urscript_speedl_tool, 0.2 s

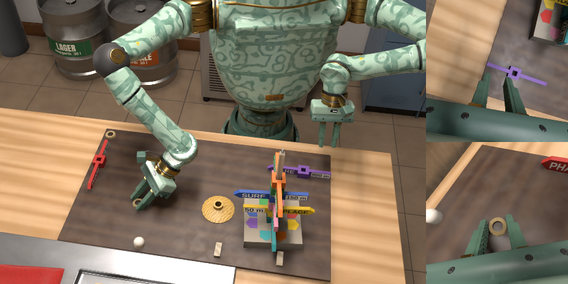R -216 1082 769, -63 71 -32, -46 0 89, 31. L 315 975 890, -2 94 -34, -100 0 5, 24. Base. Camera 1890, 0 74 68, 100 1 0

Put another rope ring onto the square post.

speedl(in_tool([0.025, -0.002, -0.023, 0.00, 0.00, 0.00]), a=5) # right
rq_move(202) # right
speedl(in_tool([0.000, 0.000, 0.000, 0.00, 0.00, 0.00]), a=5) # left
rq_move(200) # left
set_base([0.000, 0.000, 0.00])
